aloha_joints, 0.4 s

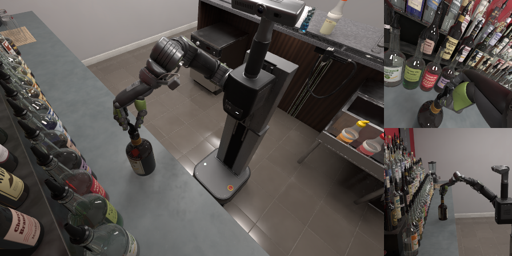R joints 133 19 80 60 88 83 -107, 607 -35 244, 23 21 -95, 88 -47 11, 17, tips 16 33 113, 25 67 113, 7 66 114, -11 61 111, -28 63 99. Torso joints 791. Camera 723 324 650, -45 -45 -77, -73 68 3
[2.313, 0.333, 1.398, 1.055, 1.531, 1.457, -1.875, 0.21, 0.016, 0.033, 0.113, 0.025, 0.067, 0.113, 0.007, 0.066, 0.114, -0.011, 0.061, 0.111, -0.028, 0.063, 0.099, 0.791]

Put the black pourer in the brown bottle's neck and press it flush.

[2.390, 0.265, 1.436, 0.888, 1.573, 1.550, -1.989, 0.47, 0.016, 0.021, 0.113, 0.025, 0.080, 0.114, 0.007, 0.079, 0.114, -0.011, 0.076, 0.111, -0.028, 0.077, 0.099, 0.791]
